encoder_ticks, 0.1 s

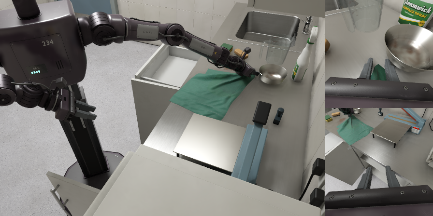R joints 75 37 -77 134 -48 -12 -88, 314 115 1148, 6 78 -62, 100 -8 0, 32. L joints -10 76 -58 25 -7 -6 -19, 86 987 928, -4 84 -55, 100 4 0, 28. Torso joints 833. Camera 1027 155 1788, -69 22 -69, 34 94 -4
2902,2473,1167,3573,1499,1910,1043,32,1931,2918,1382,2330,1970,1976,1833,28,833

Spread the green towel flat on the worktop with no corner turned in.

2902,2474,1167,3574,1500,1910,1042,32,1828,3007,1389,2479,1976,1924,1939,28,833
